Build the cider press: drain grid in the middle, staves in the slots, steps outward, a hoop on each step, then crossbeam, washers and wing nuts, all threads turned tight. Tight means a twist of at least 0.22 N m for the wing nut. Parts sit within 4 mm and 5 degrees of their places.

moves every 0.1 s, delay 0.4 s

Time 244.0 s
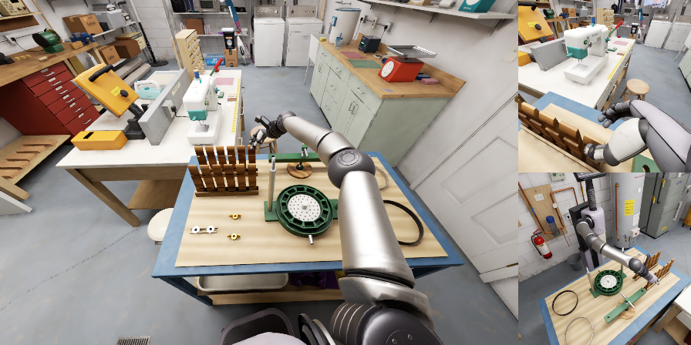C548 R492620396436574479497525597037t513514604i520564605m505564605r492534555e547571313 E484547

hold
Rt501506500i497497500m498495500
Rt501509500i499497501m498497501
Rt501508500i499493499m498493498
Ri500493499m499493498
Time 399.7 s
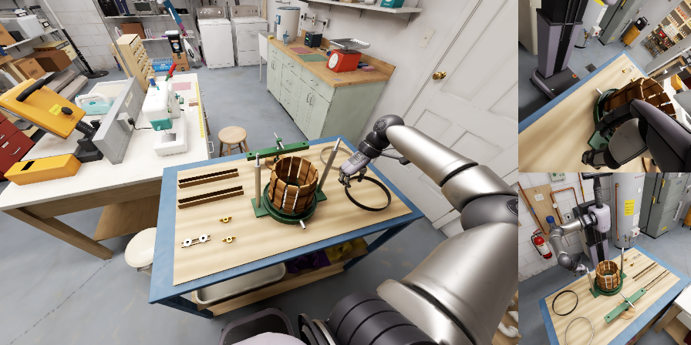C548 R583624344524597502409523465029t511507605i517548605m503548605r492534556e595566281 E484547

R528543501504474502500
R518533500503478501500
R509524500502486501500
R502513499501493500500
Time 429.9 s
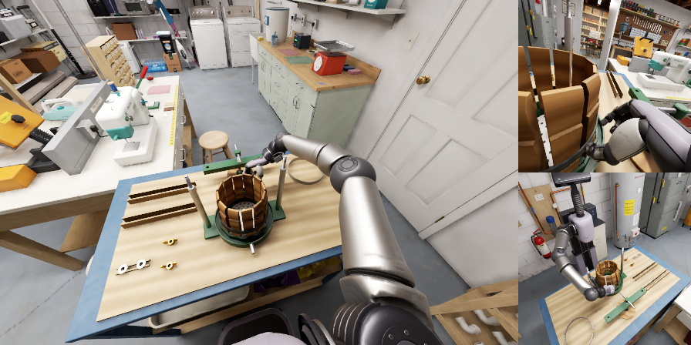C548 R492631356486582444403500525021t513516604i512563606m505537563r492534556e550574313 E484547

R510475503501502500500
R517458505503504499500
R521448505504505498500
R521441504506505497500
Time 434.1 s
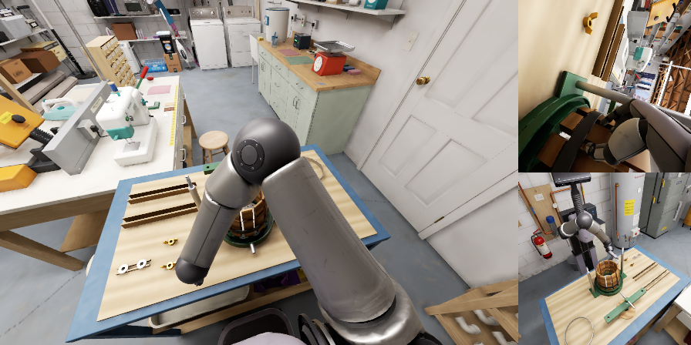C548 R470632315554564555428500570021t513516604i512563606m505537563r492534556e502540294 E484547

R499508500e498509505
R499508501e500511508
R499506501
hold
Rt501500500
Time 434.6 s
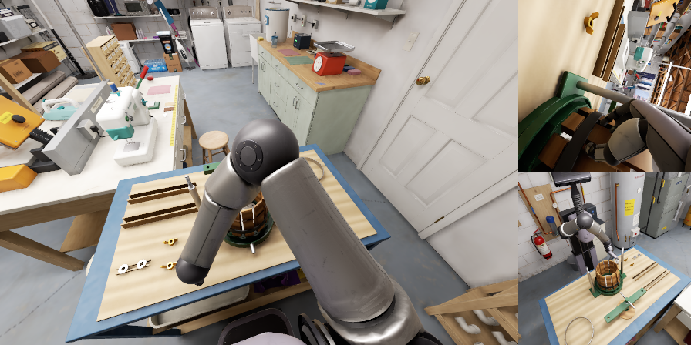C548 R470633315554564555428500570021t512516604i512563606m505537563r492534556e501541294 E484547

hold
R500500500t502500500i501500499
R499499499
R494496494
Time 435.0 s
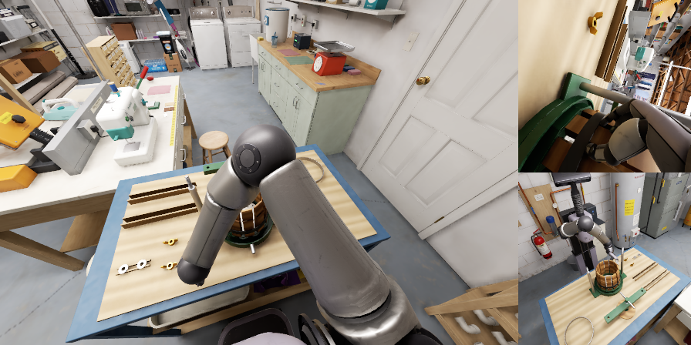C548 R470635316554564555428500570021t511516604i512563606m505537563r492534556e501544296 E484547

R490493489t502500500
R490494490
R494496494
Rt499500500i500500501
Rt499500500
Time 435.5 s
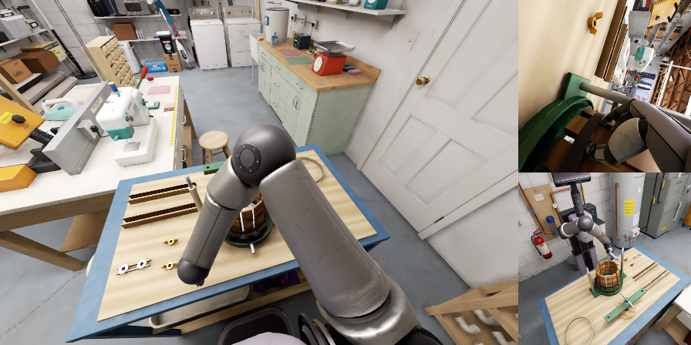C548 R469635315554564555428500570021t512516604i513563605m505537563r492534556e500544295 E484547

R500499500
R500497499
R500489499
R500479499
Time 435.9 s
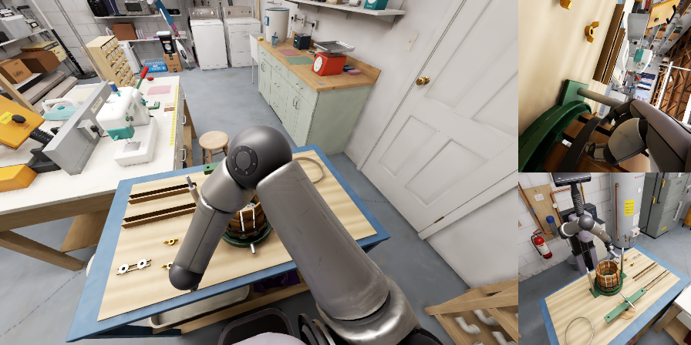C548 R467633313554564555428500570021t513516604i513563605m505537563r492534556e500543294 E484547

R500473500
R500473500
R500482500e512490499
R500491499
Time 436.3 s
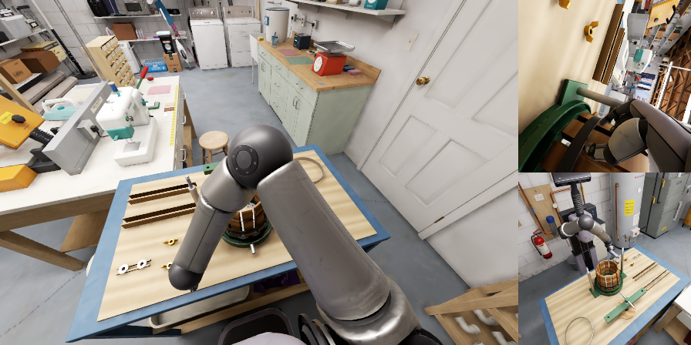C548 R467631313554564555428500570021t513516604i513563606m505537563r492534556e501541294 E484547

hold
hold
hold
R499489498494497501500
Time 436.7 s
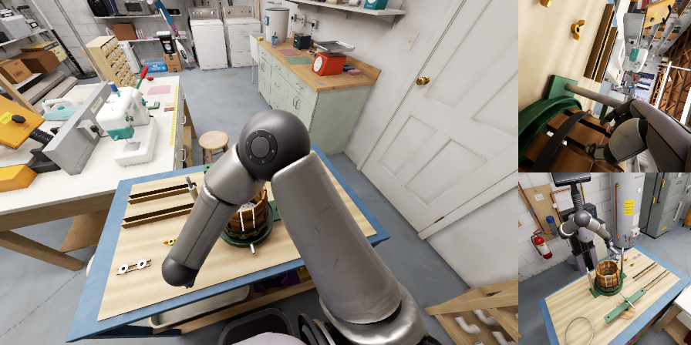C548 R467623313554564555428500570021t513516604i513563606m505537563r492534556e505536293 E484547

R499477497488495502500
R499462496481491503500
R501454495477488502500e567479506
R504450497476485502500e575486506
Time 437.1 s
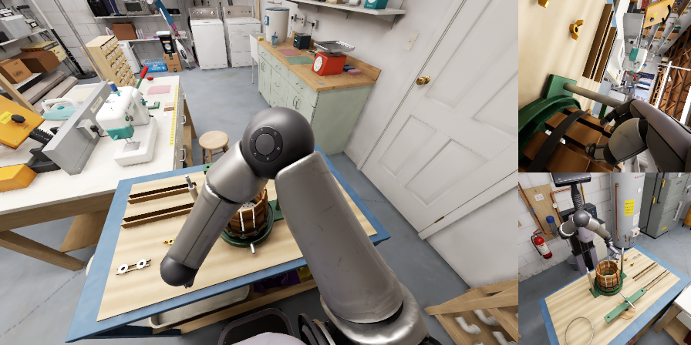C548 R467622313553565554428501569021t513516604i513563606m505537563r492534556e506536293 E484547

R507450499477482502500e575495505
R511455502480479503500e571504504
R513459504483476503500e566511503
R516466506486474503500e560519503
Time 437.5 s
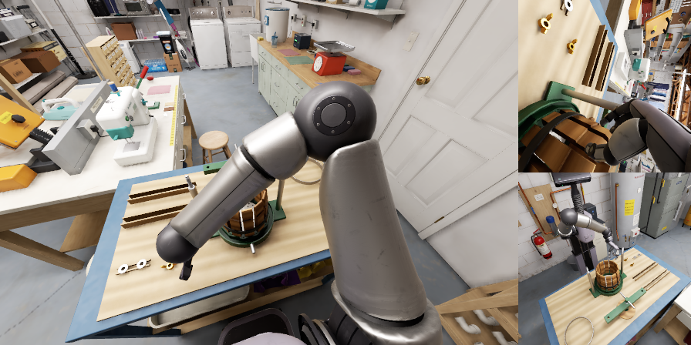C548 R467607311544580541418517555021t513516604i513563606m505537563r492534556e527528295 E484547

R518471508488473503500e553524503
R519476509489472503500e547527503
R520479511490472502500e539528503
R521481512490472502500e531528503
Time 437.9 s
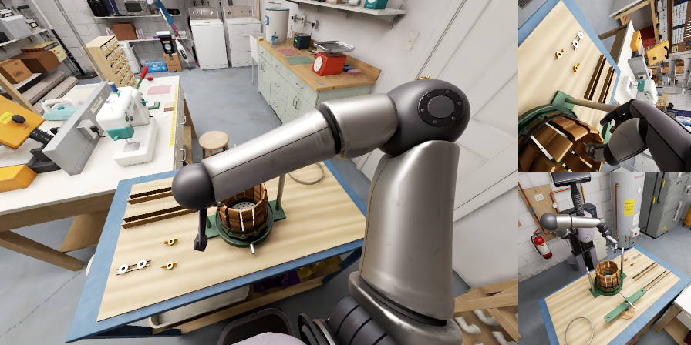C548 R471594312532588534407522530021t513516604i513563606m505537563r492534556e551531296 E484547

R521482513491472501500e524526503
R523481516491473500500
R523481518491473498500
R525481522491474496500
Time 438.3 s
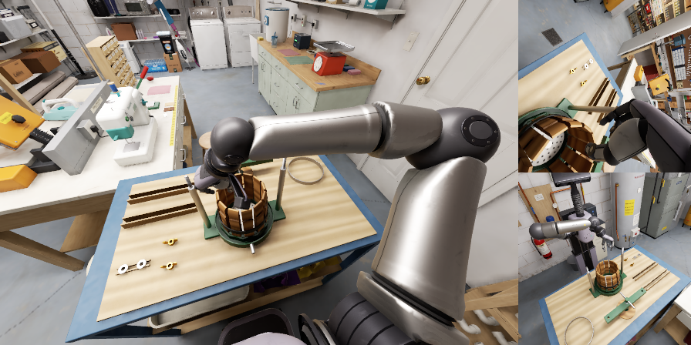C548 R477587315518594531402520495021t513516604i513563606m505537563r492534556e565541297 E484547

R527481525491475495500
R529480529492477493500
R530480531493478491500
R527483530495481490500
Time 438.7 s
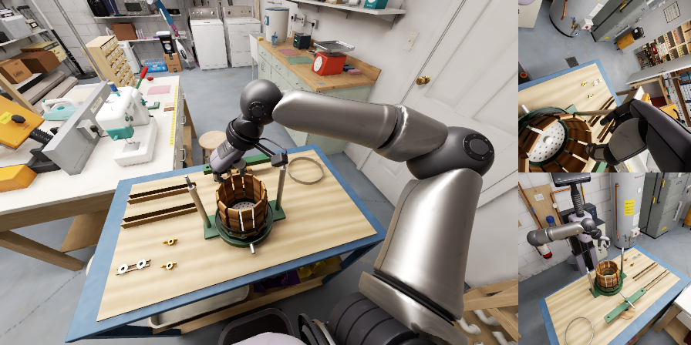C548 R486580321510597524409518462021t513516604i513563606m505537563r492534556e569547299 E484547

R522487526496484490500
R513492516498490493500
R506496507
hold
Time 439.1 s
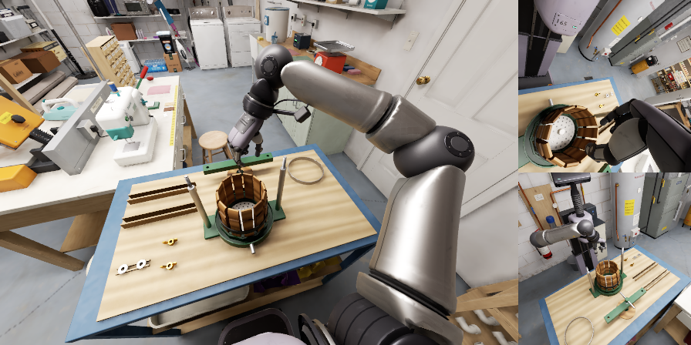C548 R496574332513598518424521438021t513516604i513563606m505537563r492534556e564547301 E484547

hold
hold
hold
hold
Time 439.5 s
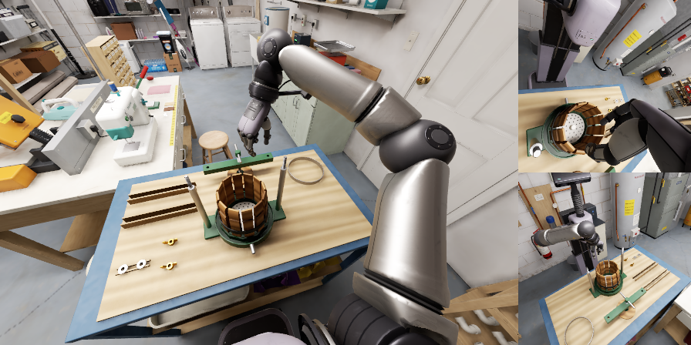C548 R500572336517597517432524431021t513516604i513563606m505537563r492534556e561546303 E484547

R498499498
R498499498
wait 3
B500496500
B500484500
R500500499 B501467499
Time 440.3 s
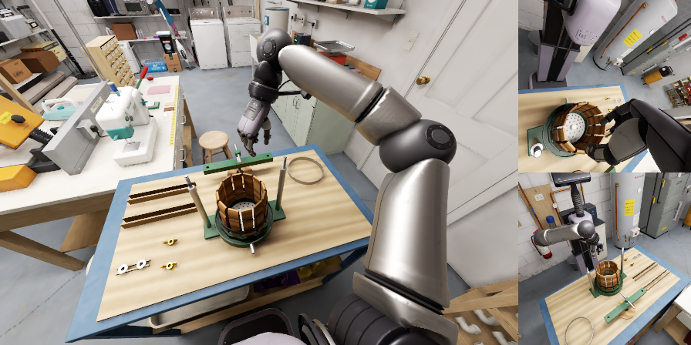C548 R500572336517597517432524431021t513516604i513563606m505537563r492534556e560546303 E484547

B501453499
B501446498
B501447499
B501454499
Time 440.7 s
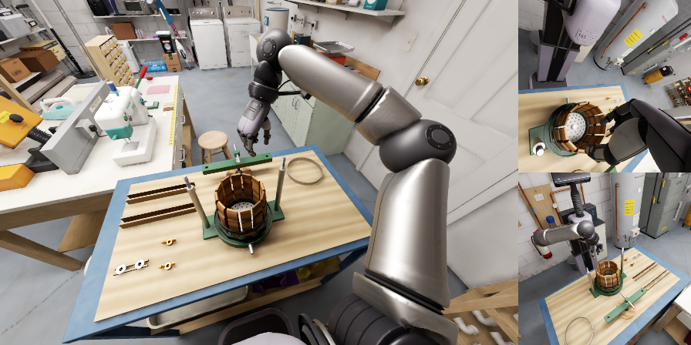C547 R500572336518597518432525431021t513516604i513563606m505537563r492534556e563546303 E484547

B501469499
R493498497500500499500 B500486499
hold
hold
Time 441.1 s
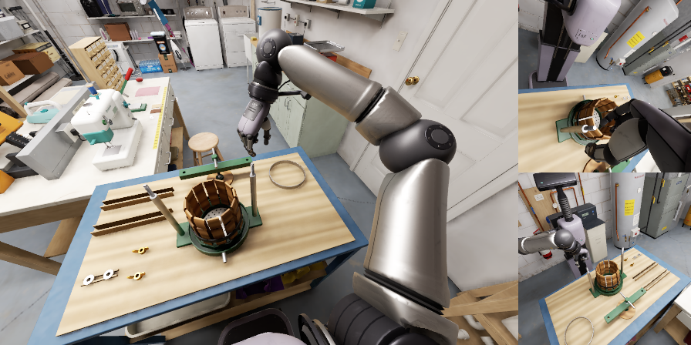C548 R499572336516597517431524431021t513516604i513563606m505537563r492534556e559546302 E484547

hold
hold
hold
hold
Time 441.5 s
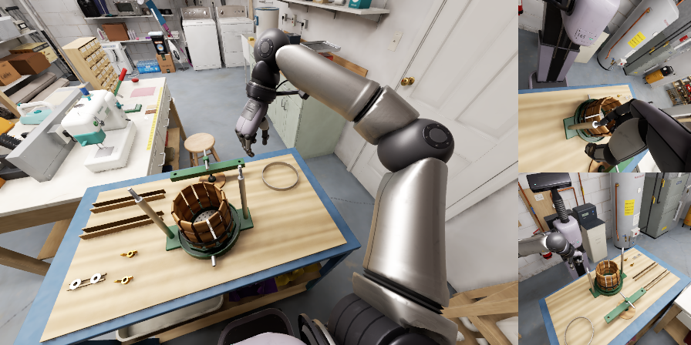C548 R499572336517597517432524431021t513516604i513563606m505537563r492534556e560546303 E484547

hold
hold
hold
R500500499
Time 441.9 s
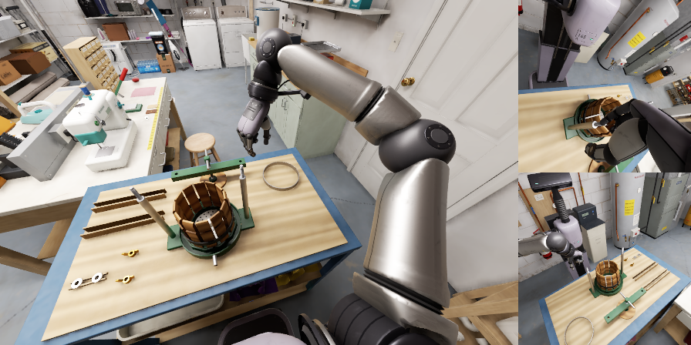C548 R500572336517597517431524431021t513516604i513563606m505537563r492534556e560546302 E484547

hold
R499499499
Rt500497500i500504500m500500503
Rt500489501i501512501m499502516
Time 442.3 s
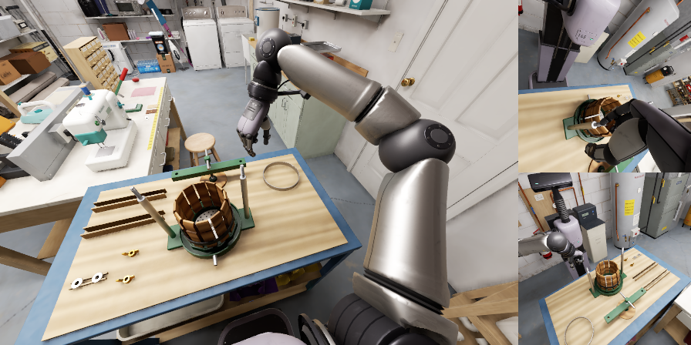C548 R500572336517597517432524431021t513516604i513563606m505537563r492534556e560546303 E484547

Rt500480500i504518500m499519535
Rt500477499i506522499m500546539
Rt500483498i503513499m500546527
Ri504509498m501534510
Ri502503499m501518500
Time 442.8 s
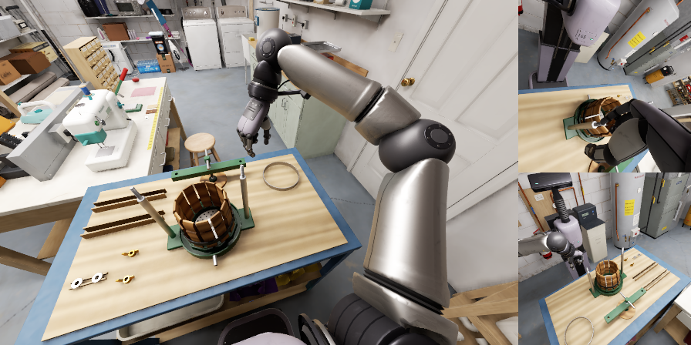C548 R500572336517597517432524431030t512510605i513570606m505536572r492534556e560546303 E484547

hold
Rt500499500
hold
Rt500503501i501500500m500499500
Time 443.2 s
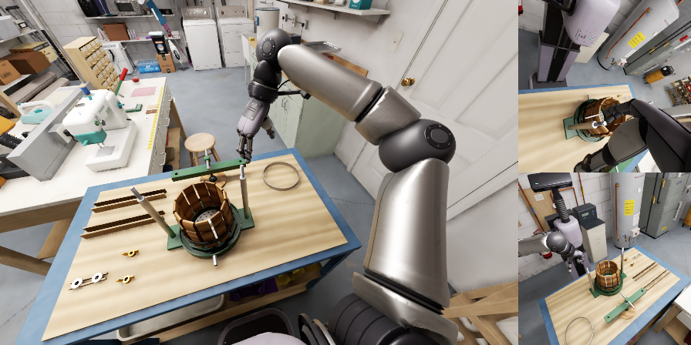C548 R500572336517597517432524431080t512491604i519587605m505583606r492534556e560546303 E484547

R503508503500496500500t500512501i500492500m500490500
R509519509500491500500t500512501i500490500m500488500
R516533517500485500500t500513500m500489500
R520543522500482500500t500510500i500492499m500488500
R522550523500481500500t500512500i500490500m500488500
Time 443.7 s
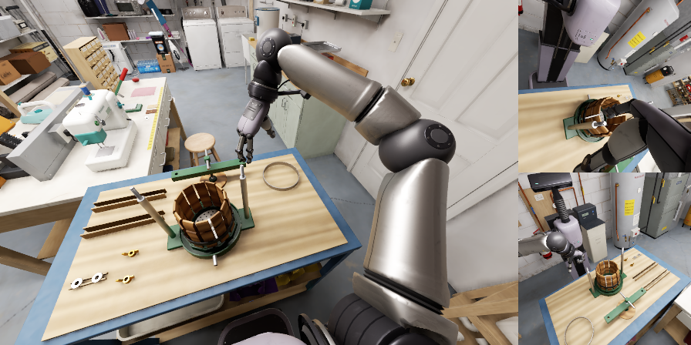C548 R500572336517597517432524431080t512491604i520585606m505589605r492534556e560546303 E484547

R522553522500481500500t500514500i500489500m500488500
R521553521501481500500t500512500i500489500m500488500
R520554521501482500500t500505499i500498499m500497499e500525508
R520554521501483499500t500499500i500499500m500499500e498526508
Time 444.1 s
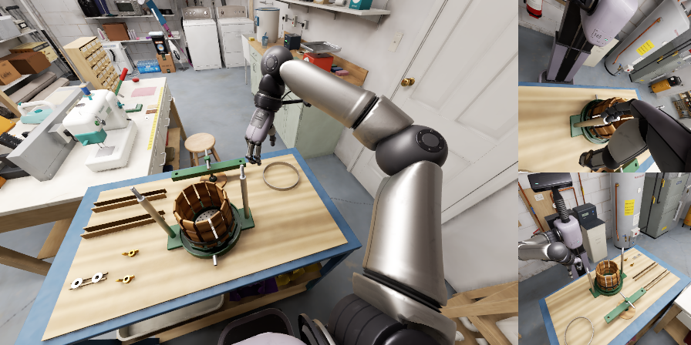C548 R505584342514597519444524420055t512506605i520573605m505574606r492534556e562552305 E484547

R520555520500484499500t500502499i500498499m500498499
R519555520500485500500t501516497i499490499m500490498r500500498
R519555519501486500500t500503500i500496500m500496500r500499500
R518555519501486500500t501508499i500496500m500496500r500500499
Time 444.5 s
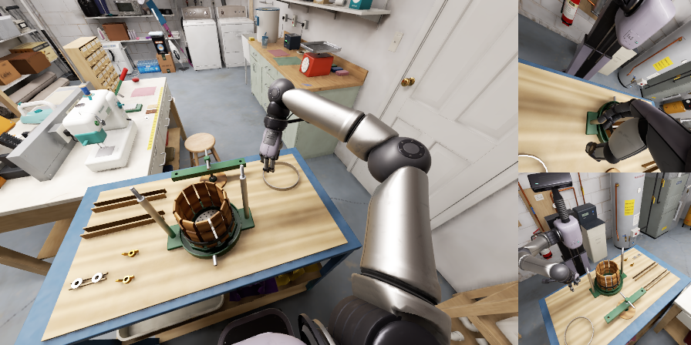C548 R513603350509597522463524410032t512518604i520563605m505563605r492534556e562561308 E484547

R518556518501486500500t500494501i501502500m500502501r500500501
R515555516500486500500i501501501
R513554513501486500500
R508546508501488500500e486527505
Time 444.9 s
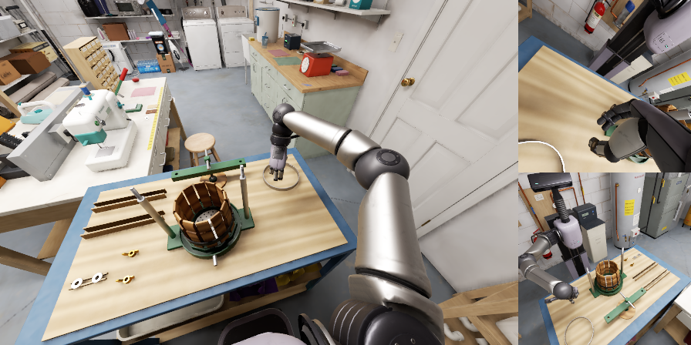C548 R520622357505597523480524405020t513525603i519557605m505557604r492533555e559569310 E484547

R505537504501492500500
R501522501
R500510500i500500499
R499502499500499499500
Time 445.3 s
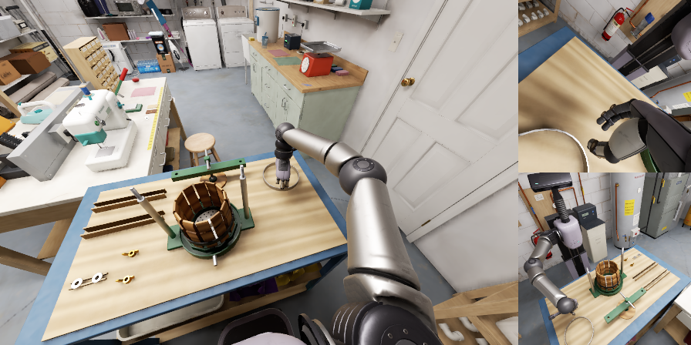C548 R525642363500597524496524403025t513521604i520559606m505559605r492534555e553577312 E484547

hold
hold
Rt500495500i498499500m499499500
Rt500489501i498493501m498491500
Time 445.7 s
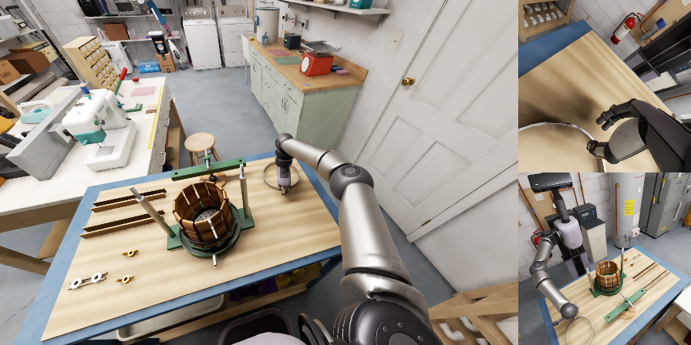C548 R526649364499597524501524403026t513520604i520558605m505559605r492534555e552581312 E484547

Ri498489498
Ri499488497m499491499
Rt500497500i499486495m500490497
Ri499489496
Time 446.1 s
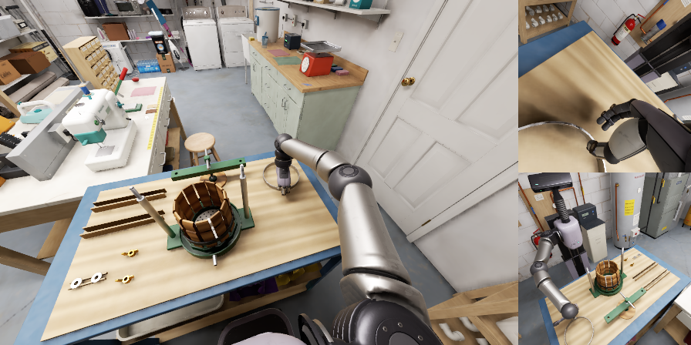C548 R526649364500597524502524403027t513518604i519558605m505558605r492534555e551581312 E484547

Ri499491496m500494498
hold
hold
Ri500499500
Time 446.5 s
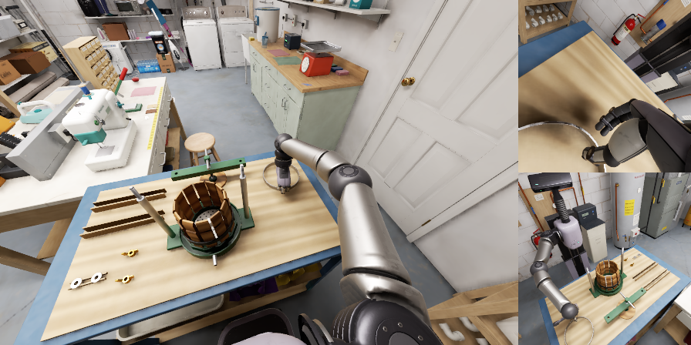C548 R526649364500597524502524403023t513510605i518543602m503546604r492534555e551580312 E484547

hold
hold
R500499499
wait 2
R500505498
R499512498
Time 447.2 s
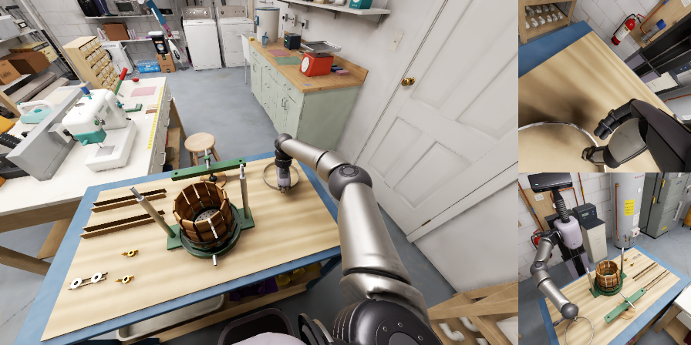C548 R526649364500597524502524403017t513509605i517536599m503542602r492534555e551580312 E484547

R499518497
R499518498
R499512498
hold
R499500499
hold
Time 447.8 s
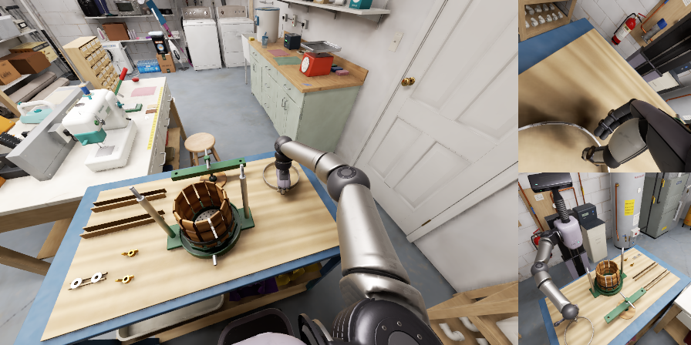C548 R526653364500597524502524403017t513509605i517536599m503542602r492534555e550583312 E484547

hold
Rt500514500
Rt499521500
Rt500523498
Rt502523496
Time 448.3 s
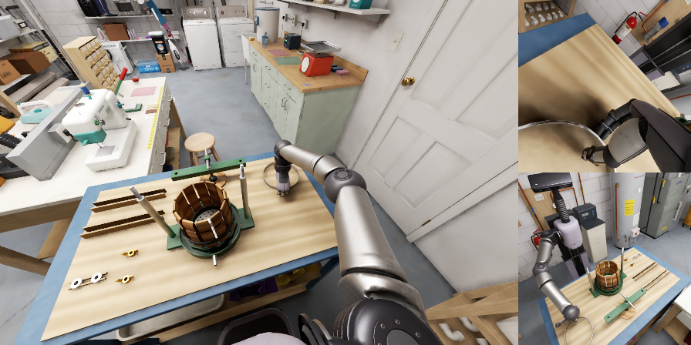C548 R526656364500597524502524403017t513509605i517536599m503542602r492534555e550584312 E484547

Rt504523493
Rt504526490i500498499
Rt504527487i500495497
Ri499490495
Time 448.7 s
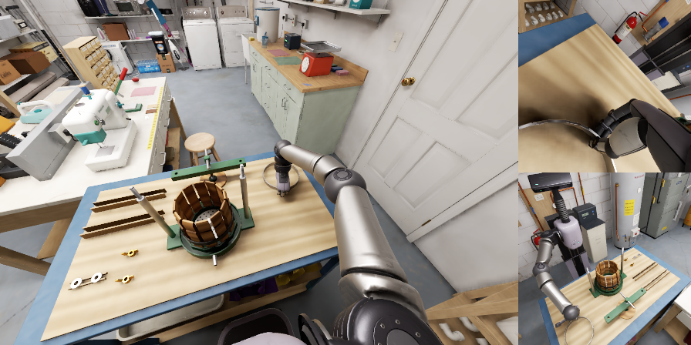C548 R526656364500597524502524403000t512528605i517538600m503542602r492534555e550584312 E484547

Rt504524488
Rm501497499
Rm501496499
hold
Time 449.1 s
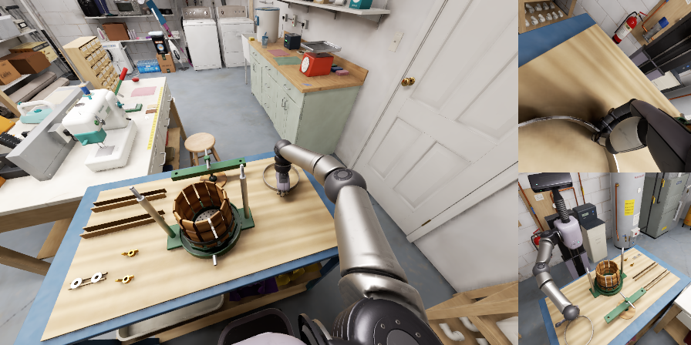C548 R526656364500597524502524403000t513534604i519542601m503543603r492534555e550584312 E484547

hold
R500495500504500500500m499499499
R500489500508500500500m499498498
R500482501512500501500m499497497
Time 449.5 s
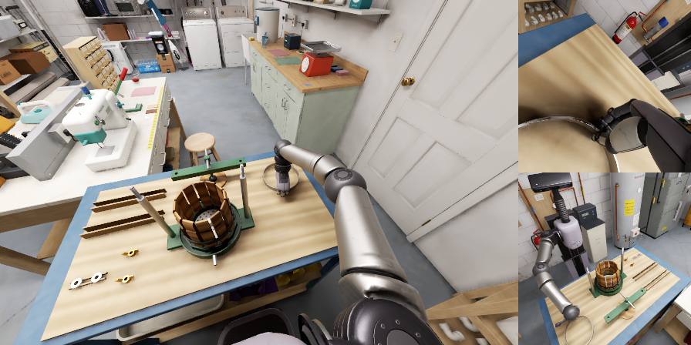C548 R526655364500597524502524403000t514534604i519541601m504543603r492534555e550584313 E484547

R499478500513500501500m500496497
R499478500512500501500t503524488m500494497
R499481501510500500500m501492496
R499485500507500500500
R499489500
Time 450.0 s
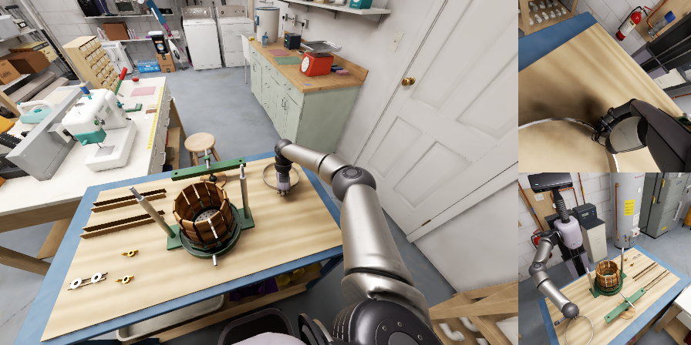C548 R526652364499594533502533406000t513534604i519542602m503544603r492534555e557579311 E484547

R499492499
R499494499t504524488m502498500
R499495498m502496499
Rt503524488m502494499
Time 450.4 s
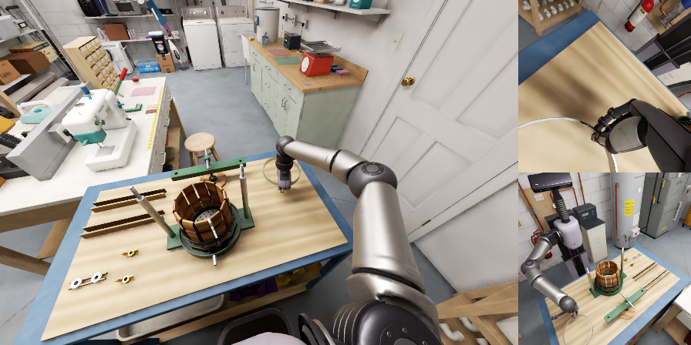C548 R526646365499591543502543410000t514533604i519542602m502544602r492534555e562575309 E484547

Rm501492497
R500497499m501489495
Rt502525488m500488493
hold
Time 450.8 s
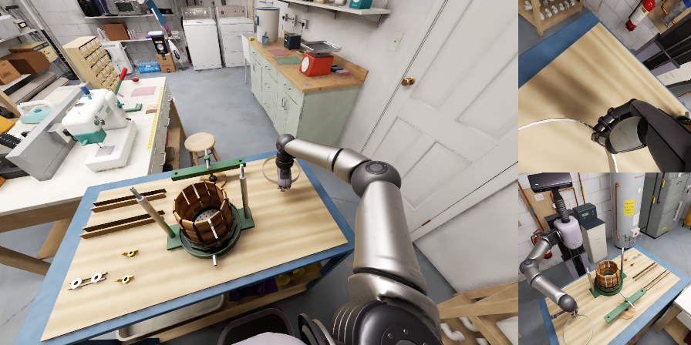C548 R526645365499590543502543410000t514534604i519542602m504545604r492534555e562574309 E484547

hold
R499497499501500501500
R499496499500500502500t506525488m498496497
R499494499499500503500m499495496
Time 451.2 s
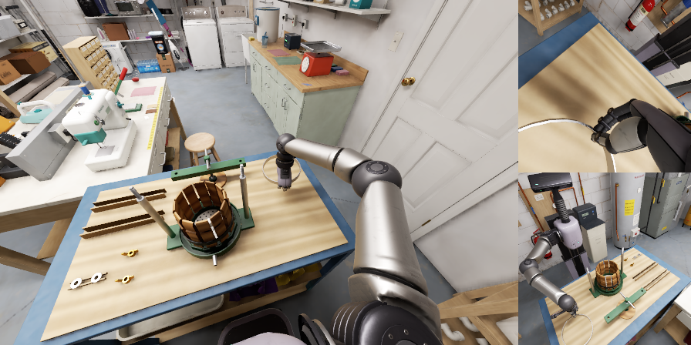C548 R526644365499590543502543410000t513533604i519541601m507544604r492534555e562574309 E484547

R499493499497501504500m499494495
R499493499497501504500t506525488m500492494
R499493500497501504500m501490493
R500493500497500504500m502489494
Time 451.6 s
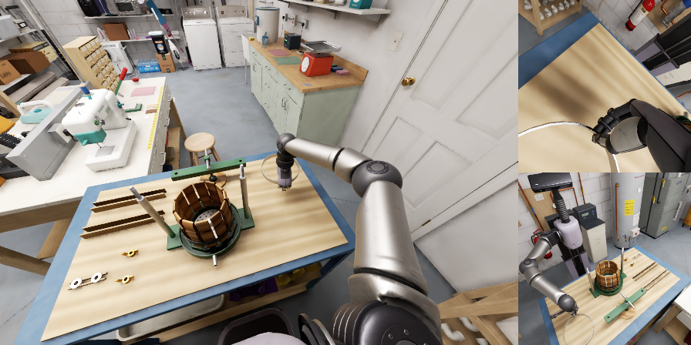C548 R526644365497591542501542409000t512533604i519541602m504545604r492534555e562574309 E484547

R500493499497500504500
R500494499498501504500
R499495499
hold
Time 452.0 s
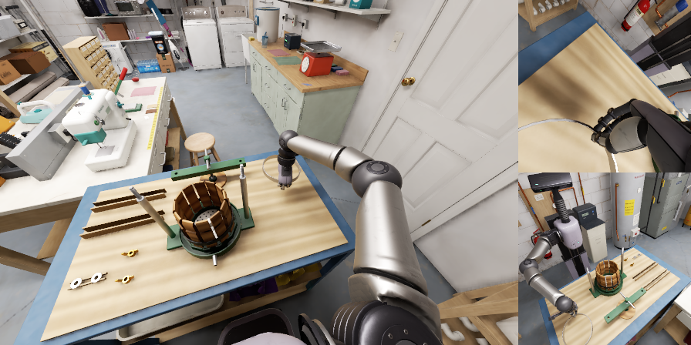C548 R525642365494592538498538408000t514533604i519542602m502543601r492534555e562574309 E484547

hold
hold
R500498498501500499500
R499498498501500498500
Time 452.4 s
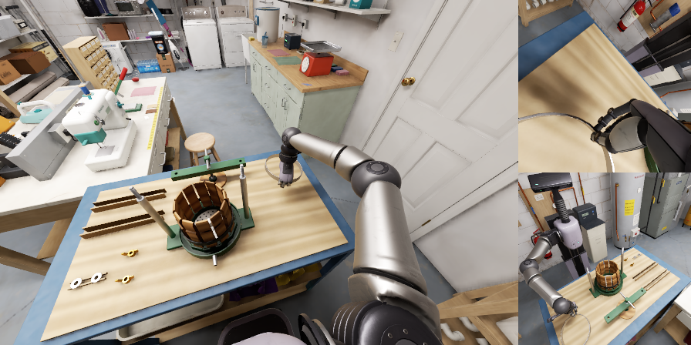C548 R525641365490593535496535406000t515533604i519542602m502541601r492534555e562574309 E484547

R499497498502499496500
R498497499502499495500
R498497499503499494500
R498497499502500494500e497500501
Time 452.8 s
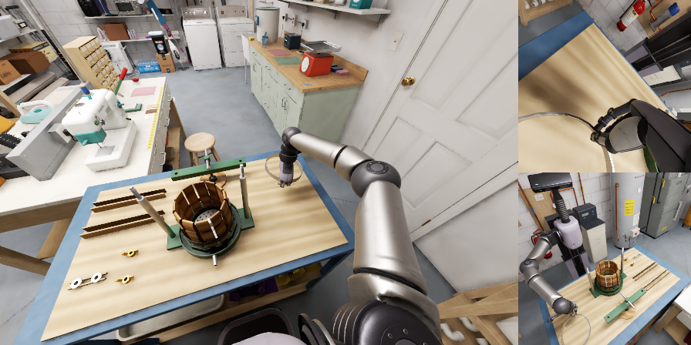C548 R526641365491593535496535406000t515533604i519542602m502541601r492534555e562574309 E484547

R498498498503500494500
R498498498502500494500
R498498498503500494500
R498497498503500494500
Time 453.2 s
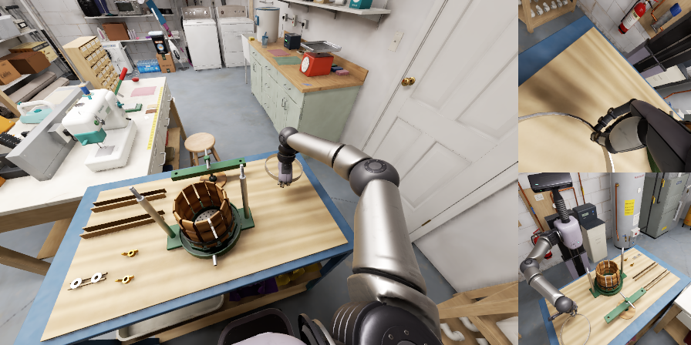C548 R525640365497593537499537407000t515533604i519542602m502541601r492534555e560573310 E484547

R498497498502500495500
R499497498502500496500
hold
hold
